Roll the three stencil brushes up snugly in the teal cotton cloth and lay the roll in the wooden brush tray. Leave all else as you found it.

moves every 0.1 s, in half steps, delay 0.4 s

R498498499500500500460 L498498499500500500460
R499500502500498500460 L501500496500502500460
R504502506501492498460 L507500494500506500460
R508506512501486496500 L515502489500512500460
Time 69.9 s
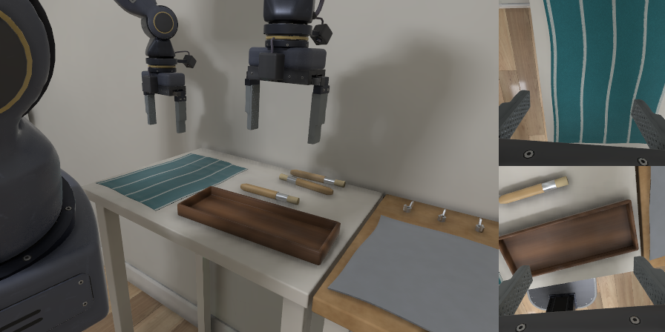C520 R513531373500600500574500433110e493426313 L451546440500600500574500433110e401432413

R514510519501478496460 L524504484500518500468
R518514525500472496468 L532506480500524500500
R522518531500466494500 L539506477500528500500
R523518533501462492500 L541508473500530500500
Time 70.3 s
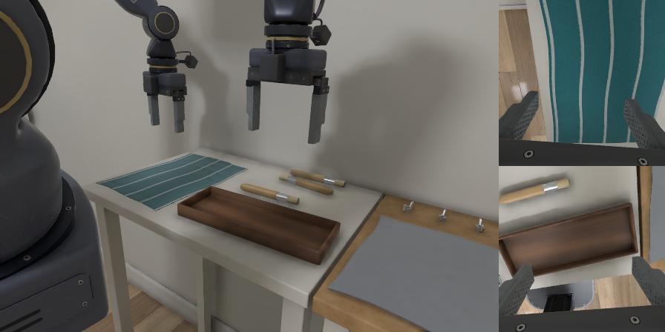C520 R514532374500600500576500435106e494426314 L451546440500600500573500432092e401432413

R525518534501462492500 L541508473501530498500
R524518536500462494500 L541508473501532498500
R524518536500462494500 L544508472500532500500
R524518536503462493500 L544508472500530500500
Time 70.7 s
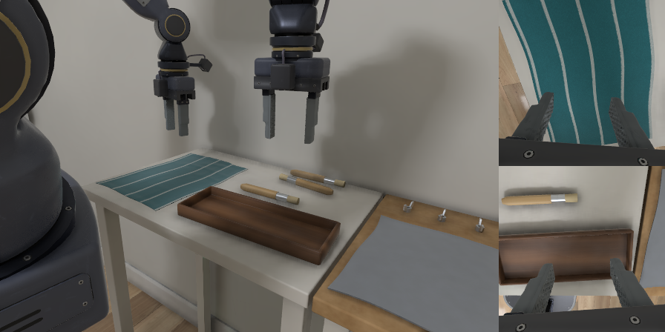C520 R518535380504600501589497454060e497429319 L459547435500600500558500419060e406434414

R525518534503462493500 L544508472500532500500
R523518533500462494500 L541506473500532500500
R523518535500462494500 L540506475501530498500
R523520535501462492500 L541508473501530498500
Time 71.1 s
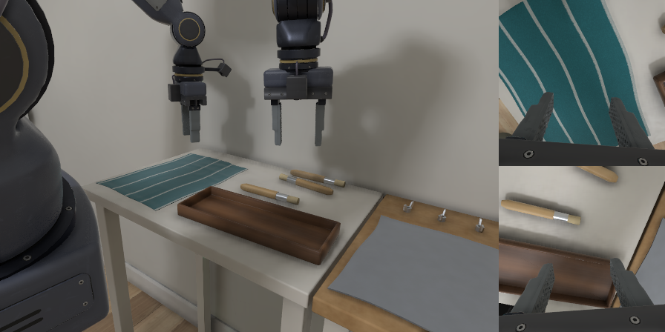C520 R524540388508600503598492481060e501434325 L469549430500600500538500408060e412437414

R523518535503462493500 L543508474500532500500
R522518537503462493500 L543508474500532500500
R524518536501462492500 L541508473500530500500
R524518536501460492500 L542508472500532500500
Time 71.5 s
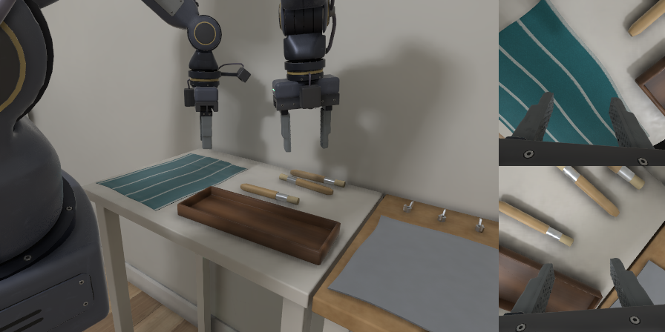C520 R528543395511599506599489506060e505440329 L477551425500600500519500402060e418441414

R523516535500462494500 L541508473500532500500
R524518536500462494500 L543508474501532498500
R523518535503462493500 L540508475501530498500
R522518537503462493500 L541508473498530499500
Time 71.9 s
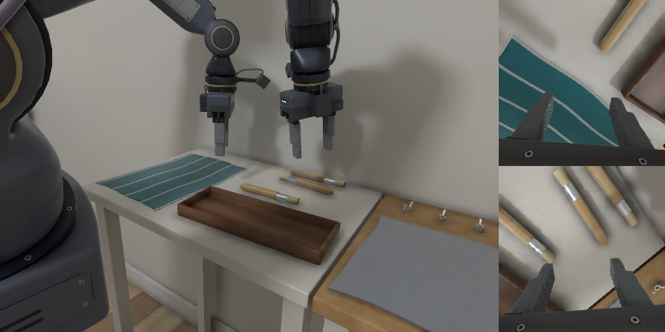C520 R534548403514598511592483536060e508446333 L487553419499600500493500400060e424446413

R522518537501462492500 L543508474500530500500
R521516532500466494500 L539506477501528498500
R517514528502470494500 L532506479501526498500
R513510522502476494500 L524504484500520500500
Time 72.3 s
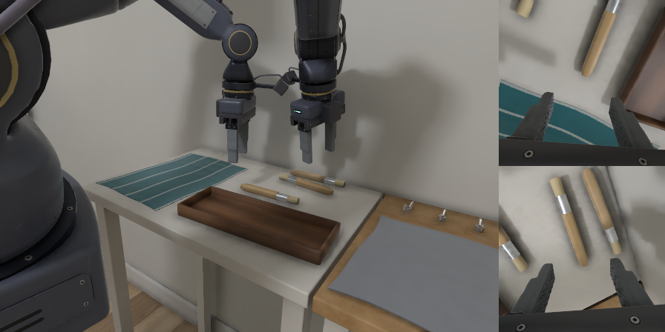C520 R539552410515598515579479558060e512453336 L495555414500600500472500404060e431452411

R507506516501484496500 L516502487500514500500
R503502508501492498500 L507500494
L501500498
hold
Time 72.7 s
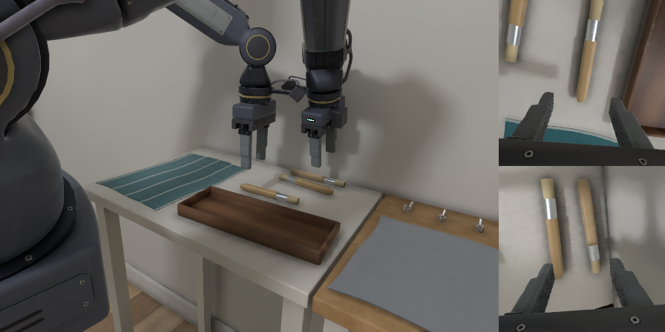C520 R544556418514597521559475577060e515461339 L505557409500600500451500413060e436457409

R496498499500500500500 L498498499
hold
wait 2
R496496500 L496496500
hold
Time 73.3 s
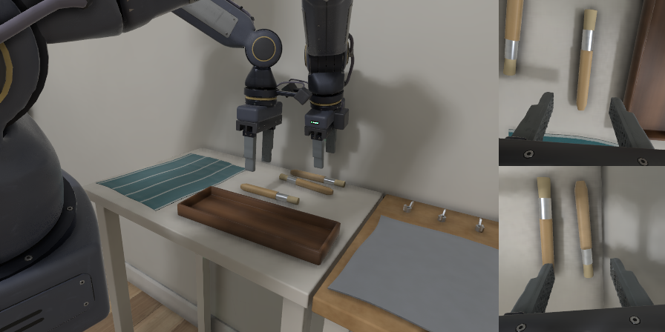C520 R545557420514597522554474580060e516464340 L507557408500600500448500415060e438459409

R496496499
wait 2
R498506506500500500467 L501508496500500500467
R496514509 L504516495
R494526515501498498500 L505528493
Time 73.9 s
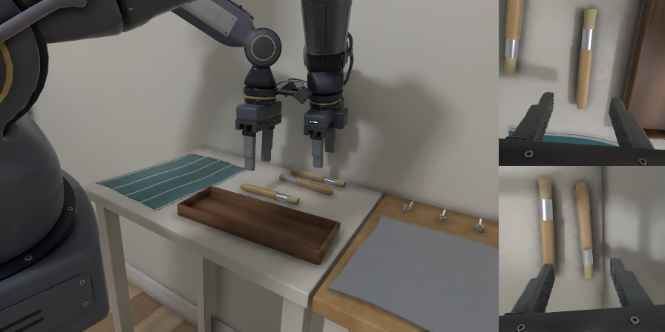C520 R545557420514597522554474580060e516464340 L506557408500600500448500415060e438459409

R494534519 L507534492
R495536522 L508538490
R496538520503500499500 L507540492
R500540515 L502542494
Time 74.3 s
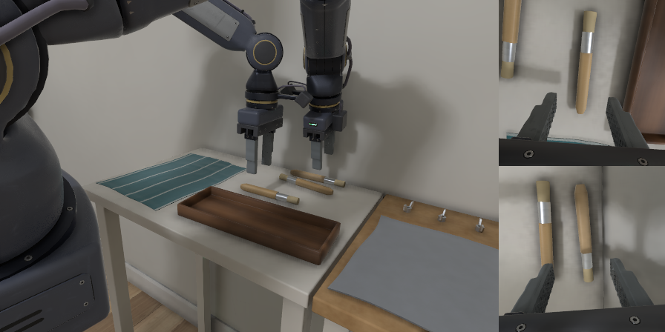C520 R544559421514597522554474580060e516465341 L507559408500600500448500415046e439460408

R503540510 L499542497
R503534508 L498536499
R502524505 L498524499
R499514502 L498510499
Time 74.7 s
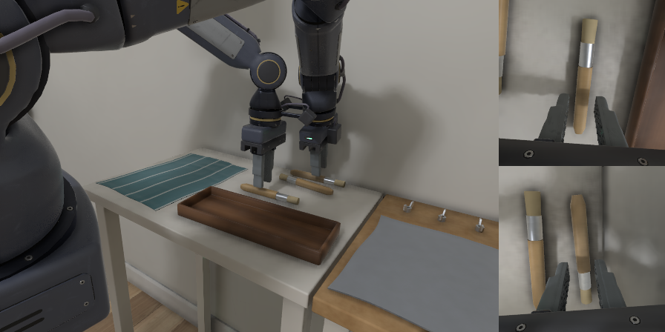C520 R544567426515596523553473580027e515471346 L509568406500600500448500415027e443466407

L498512499
hold
hold
R499508502501500498485 L498506499500500500485
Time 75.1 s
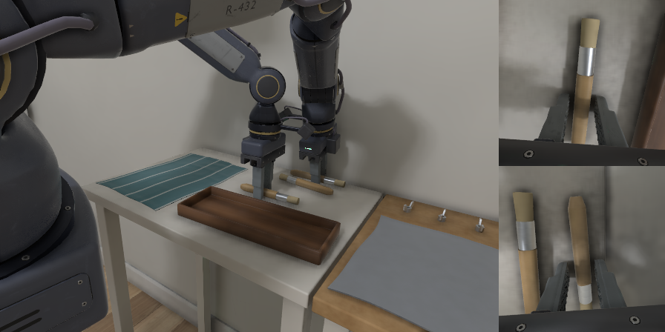C520 R545572427515596523553473580027e515477348 L509573406500600500448500415027e445470407

R499502502 L498500499
L498498499
hold
R499500502503500499500
R498498499
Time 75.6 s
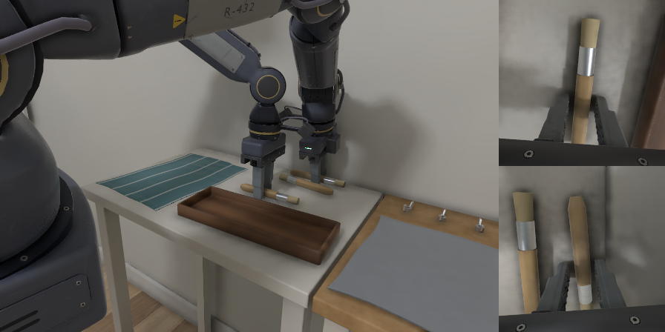C520 R545572427515596522553473580027e515477349 L509573406500600500448500415027e445471407

hold
hold
R495484496 L498476499
R490468492 L496454500
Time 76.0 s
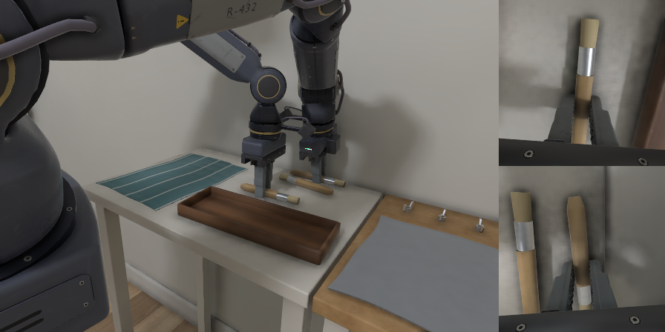C520 R545572427515596522553473580016e515477349 L509573406500600500448500415015e445470407

R474456490 L480438507
R452458489497502503500e491462490 L457440515500502500500
R425474493494502504500 L430460528
R404488498491502505500 L407482538500504500500
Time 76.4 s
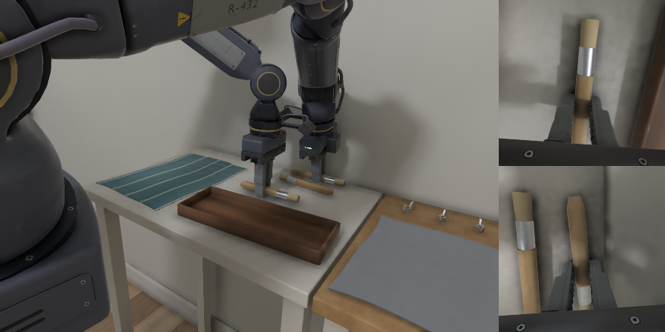C520 R545571427515596523553472580016e515476348 L509571406500600500448500415015e444469407

R394496500491502505500 L394494543e429458547
R392498500491502505500 L392496543500504500500e428462544
R393498498493502506500 L395496542500504500500e429466536
R393498498493502508500 L395496542499504502500e430468528
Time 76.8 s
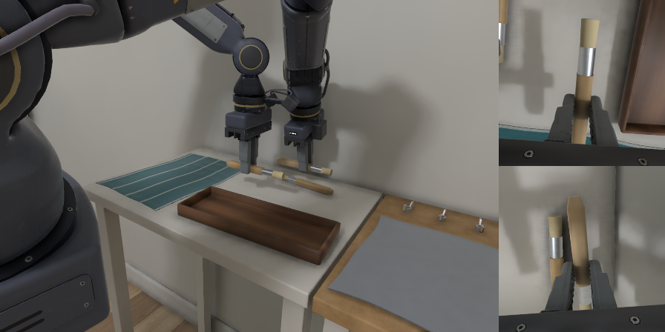C520 R536564425514597521554475580016e513467346 L501561409500600500447500415015e436458410

R393498498493502508500 L394496543499504502500
R393498498491502505500 L394496543500504500500
R393498498491502505500 L395496542500504500500
R395498499493502506500 L396496540
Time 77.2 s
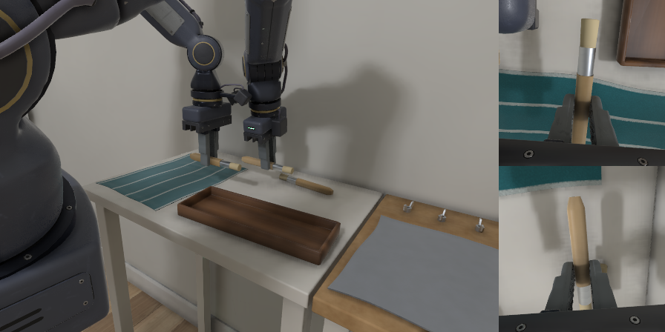C520 R511564425510598515557482580016e505461351 L476560419501600500444500417015e421448418

R396500497493502506500 L395496542500504500500
R396498497493504506500 L397496542500504500500
R391498497491504507500 L395496542500504500500
R398496497491502507500 L400496539
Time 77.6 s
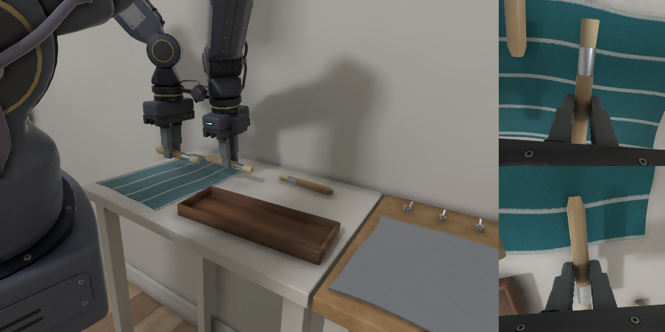C520 R488563424506599508559490580016e497458357 L454559428500600500442500419015e405442423

R416498499 L418498532501502503500
R442498498497500503500 L442498522501502503500
R471498497 L470498510
R492498499
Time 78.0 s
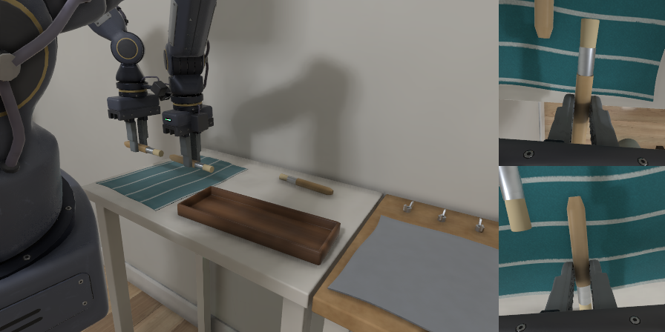C520 R466563424502600502561497579016e487457363 L431559437501600499440500420015e388438424

hold
L501498498
hold
hold
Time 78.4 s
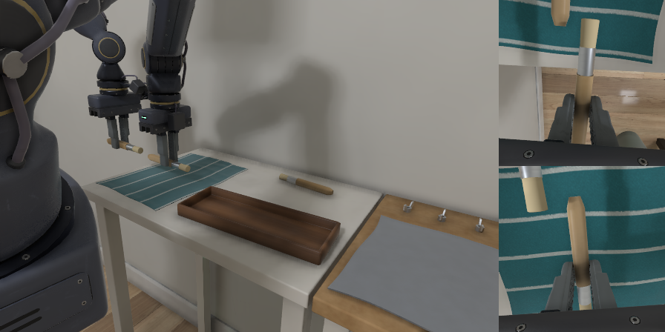C520 R455563424500600500561500579016e481458366 L421559441500600500439500421015e379436424

R501498496
R503498497 L501498496
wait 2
L501498498
hold
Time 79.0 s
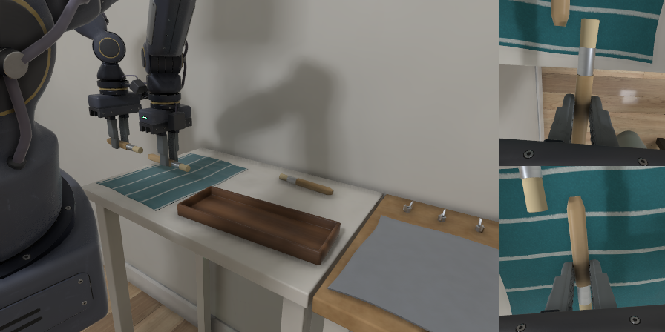C520 R455563424500600500561500579016e481458366 L421559442500600500439500421015e379436424

R499504497
R497514497
R494524498
R496534499
R498534499e506528511
R501522498e508520507
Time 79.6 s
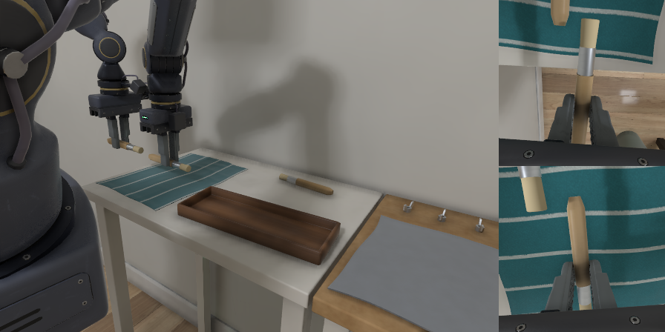C520 R456563424500600500561500579016e481458366 L421559441500600500439500421015e379436424

R499510497502500501510e503508503
R499504497502500501505
hold
hold
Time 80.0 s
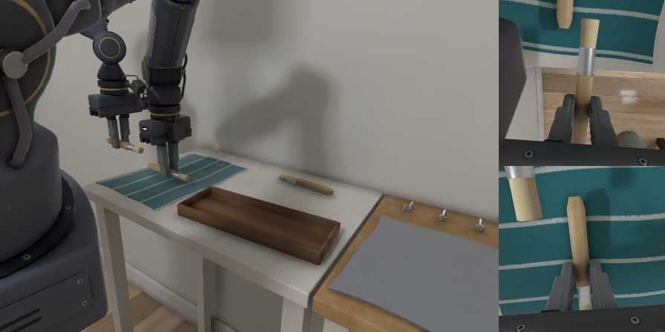C520 R455570424500600500561500579016e480462369 L421559441500600500439500421015e379436424

hold
hold
hold
hold
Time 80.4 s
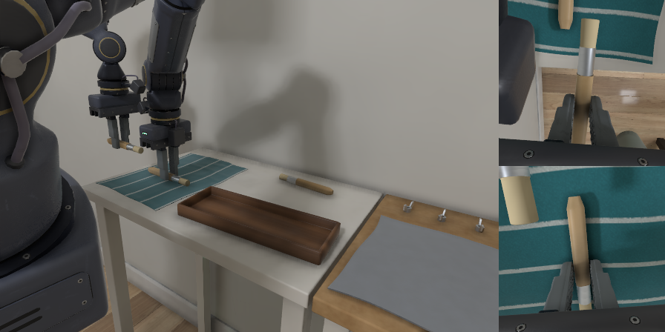C520 R455572424500600500561500579025e481463369 L421559441500600500439500421015e379436424

R501482496
R506468496500500500529
R527460496500502500500
R555462492 L502498494
R584470489 L512502487
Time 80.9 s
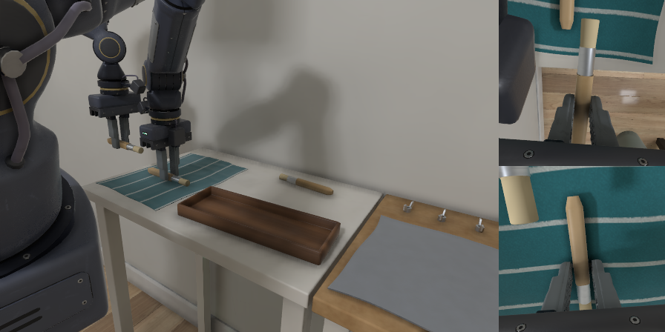C520 R455572424500600500561500579021e481463369 L421559441500600500439500421015e379436424

R600482487500502500500 L524504477
R607488485 L539506468
R612486485 L547508459
R612486485500502500500 L553510454
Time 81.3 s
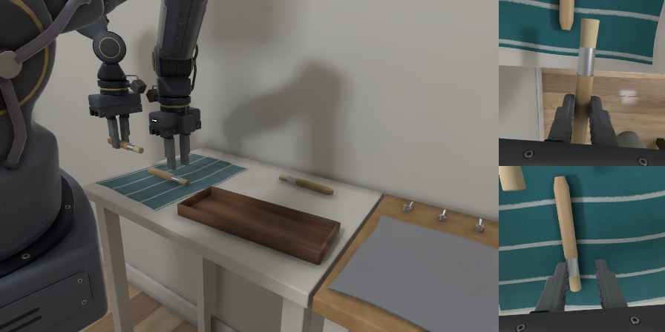C520 R463564423500600500562500579036e484459365 L422559441500600500439500421015e379436424

R612488485 L553510454
R607488485500502500500 L552510456
R609488486 L550512456
R609488486501502498500 L547516459
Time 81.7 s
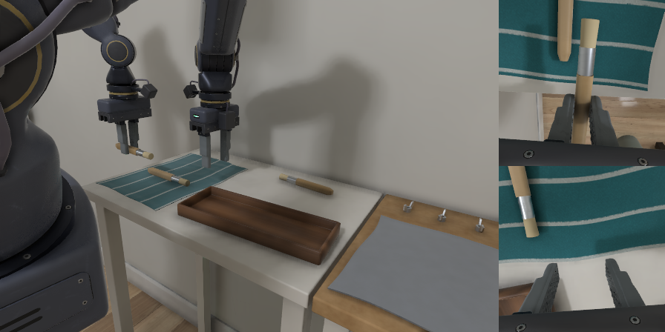C520 R483562421500600500562500578050e496458358 L429560436500600500439500421015e386437424

R609488486 L540524464
R607488487500502500500 L527534476
R605488486 L512542487
R584490489498502499500 L501532496499500497500
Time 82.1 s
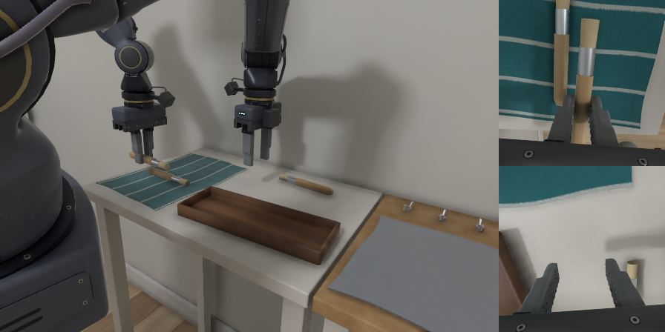C520 R509559419499600500563500577050e505460351 L441563425500600500439500421015e397439423

R560492490 L498516499501500498510
R530494495501502498500 L498506499500500500506
L499502497
hold
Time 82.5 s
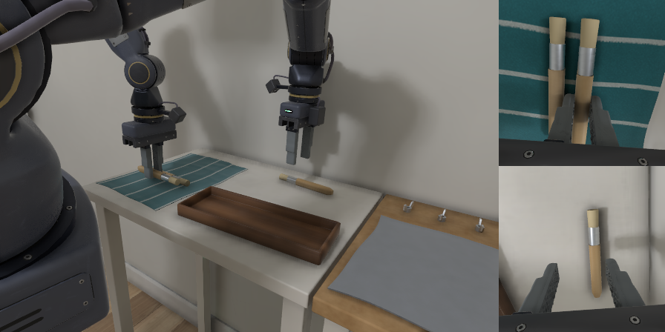C520 R529557416499600500564500577050e512465347 L446570422499600500439500421015e407443423

hold
hold
hold
hold
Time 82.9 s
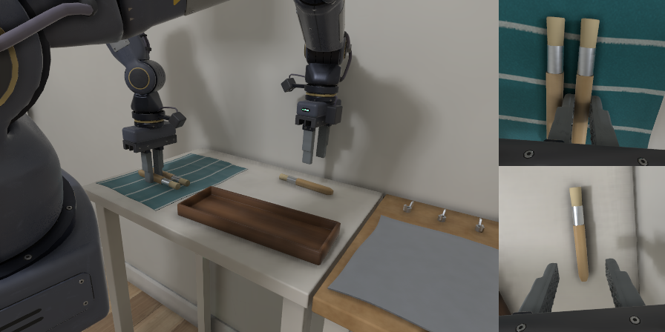C520 R538556415500600500565500576050e514468346 L446573421500600500439500421015e409445424

hold
hold
R496500499
hold
R498498499
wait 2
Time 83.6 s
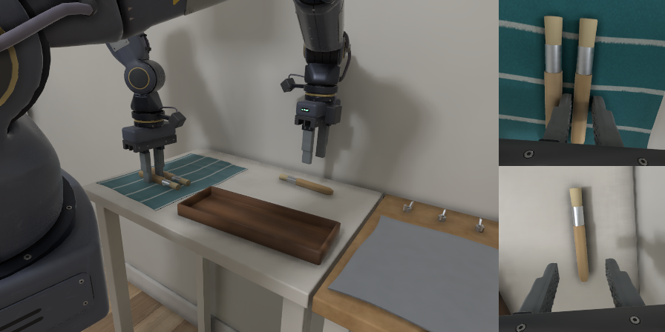C520 R538556416500600500565500576050e514468346 L446573422500600500439500421021e409445424

R495510502500500500477 L498486499
R491522505 L496470500500500500505
R486536507 L477458504
R485546509 L456456508
R487548506 L428464512
